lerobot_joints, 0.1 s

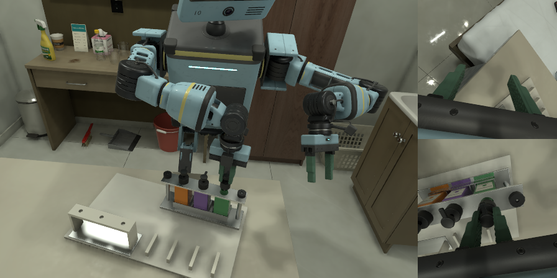R joints 119 0 -102 80 -82 80 -86, 475 68 183, 5 -2 -100, 25 97 0, 19. L joints 94 67 -67 124 58 -85 -89, 509 332 248, 56 9 -82, 51 -82 26, 70. Torso joints 457. Base. Camera 1148 7 807, -81 0 -58, -5 100 6
{"right_j1.pos": 119.3, "right_j2.pos": -0.5, "right_j3.pos": -102.5, "right_j4.pos": 80.3, "right_j5.pos": -82.0, "right_j6.pos": 79.7, "right_j7.pos": -86.2, "right_grip.pos": 17, "left_j1.pos": 94.2, "left_j2.pos": 66.8, "left_j3.pos": -66.8, "left_j4.pos": 124.5, "left_j5.pos": 58.1, "left_j6.pos": -85.3, "left_j7.pos": -89.0, "left_grip.pos": 64, "t1.pos": 457.5, "forward.pos": 0.0, "left.pos": 0.0, "turn_left.pos": 0.0}

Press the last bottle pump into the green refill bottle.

{"right_j1.pos": 119.2, "right_j2.pos": -0.6, "right_j3.pos": -103.2, "right_j4.pos": 81.2, "right_j5.pos": -83.2, "right_j6.pos": 79.0, "right_j7.pos": -85.1, "right_grip.pos": 0, "left_j1.pos": 94.2, "left_j2.pos": 66.8, "left_j3.pos": -66.8, "left_j4.pos": 124.5, "left_j5.pos": 58.1, "left_j6.pos": -85.3, "left_j7.pos": -89.0, "left_grip.pos": 64, "t1.pos": 457.5, "forward.pos": 0.1, "left.pos": 0.1, "turn_left.pos": 0.0}
